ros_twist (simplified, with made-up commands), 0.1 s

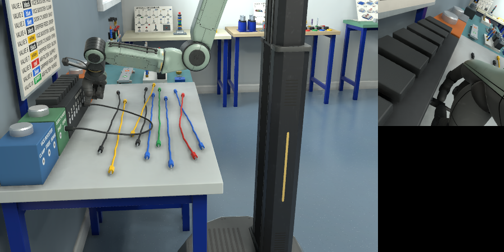R 606 -46 897, 19 7 -98, 3 -100 -6, 0, tips 22 43 129, 28 69 132, 8 54 75, -14 52 67. Base. Camera 275 1443 1357, -3 -94 -35, -100 4 -1

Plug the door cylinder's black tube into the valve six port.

twist: {linear: {x: 0.000, y: 0.000, z: 0.003}, angular: {x: 0.00, y: 0.00, z: 0.00}}
gripper: {position: 0.000}
thumb: {thumb_x: 0.003, thumb_y: 0.011, thumb_z: -0.010}
index: {index_x: 0.002, index_y: -0.009, index_z: -0.013}
middle: {middle_x: 0.000, middle_y: 0.000, middle_z: 0.000}
ring: {ring_x: 0.000, ring_y: 0.000, ring_z: 0.000}
cmd_vel: {linear: {x: 0.000, y: 0.000}, angular: {z: 0.00}}
